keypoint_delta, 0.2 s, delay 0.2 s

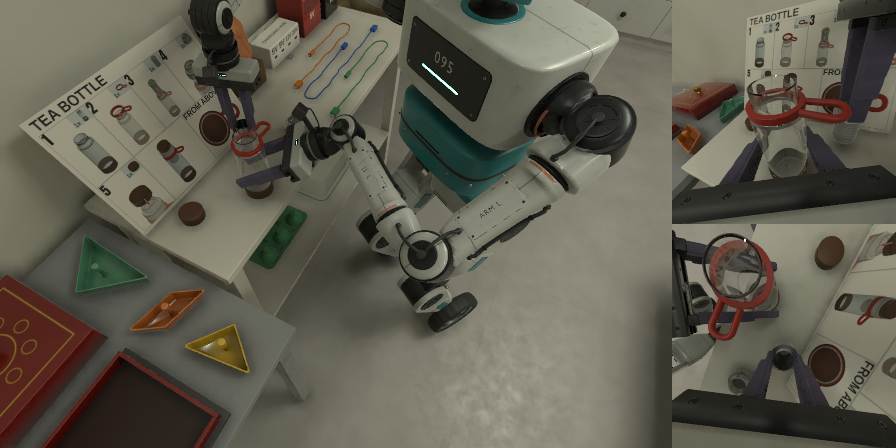R -234 618 692, 0 100 0, -98 0 20, 36. L -215 647 572, -90 44 2, 2 0 100, 67. Base. Camera 718, -1 84 54, 100 1 0

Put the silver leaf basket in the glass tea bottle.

R506404481491500501508500497 L500500500500500485501500515 B500500500
